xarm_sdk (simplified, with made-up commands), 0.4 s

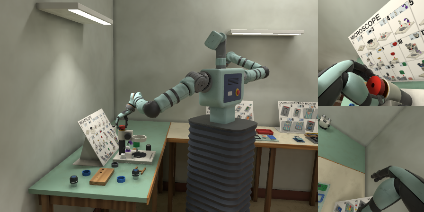R 303 -476 482, 1 0 -100, 100 7 1, 81, tips 13 -10 103, 18 89 104, 3 90 105. L 424 452 202, 0 0 -100, -24 -97 0, 36, tips 13 -12 104, 20 -61 106, 5 -59 106. Base. Camera -843 1513 631, 66 -73 -17, -74 -67 2
right.set_servo_cartesian([303.2, -476.4, 481.7, 179.7, 0.2, 93.7])
right.set_gripper_position(850)
right.move_thumb(12.7, -10.5, 103.3)
right.move_index(17.8, 89.1, 104.2)
right.move_middle(3.4, 89.7, 105.2)
left.set_servo_cartesian([423.7, 451.6, 202.1, 179.9, -0.1, -14.1])
left.set_gripper_position(376)
left.move_thumb(12.5, -12.1, 104.4)
left.move_index(20.3, -61.4, 105.7)
left.move_middle(5.2, -59.4, 106.0)
base.move(0.0, 0.0, 0.0)

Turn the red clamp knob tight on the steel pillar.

right.set_servo_cartesian([303.8, -477.0, 481.2, 179.7, 0.2, 93.7])
right.move_thumb(12.6, -10.3, 103.3)
right.move_index(17.8, 89.0, 104.3)
right.move_middle(3.4, 89.6, 105.3)
left.set_servo_cartesian([424.4, 450.9, 201.3, 179.9, 0.0, -43.0])
left.set_gripper_position(162)
left.move_thumb(16.7, -53.5, 88.4)
left.move_index(18.2, -41.0, 98.6)
left.move_middle(4.2, -41.3, 97.0)
base.move(0.0, -0.2, 0.0)
